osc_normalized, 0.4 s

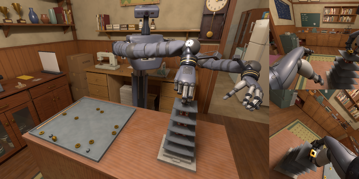R 742 -62 306, 2 -3 -100, 80 -60 3, 21, tips 14 29 124, 23 64 125, 6 64 125, -10 42 56, -22 42 51. L 787 145 293, 3 -70 -71, -93 24 -28, 96, tips 15 12 123, 21 -106 124, 4 -106 125, -13 -107 122, -28 -104 102. Base. Camera 1151 -387 580, -88 23 -42, 26 97 -1

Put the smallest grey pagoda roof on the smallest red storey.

[-0.005, 0.003, -0.014, 0.000, 0.000, 0.000, 0.85, -0.010, -0.112, 0.037, 0.003, 0.055, 0.017, 0.002, 0.051, 0.023, 0.000, 0.000, 0.000, 0.000, 0.000, 0.000, 0.000, 0.000, 0.000, 0.000, 0.000, 0.000, -1.00, 0.000, 0.000, 0.000, 0.000, 0.000, 0.000, 0.000, 0.000, 0.000, 0.000, 0.000, 0.000, 0.000, 0.000, 0.000, 0.000, 0.000, 0.000]
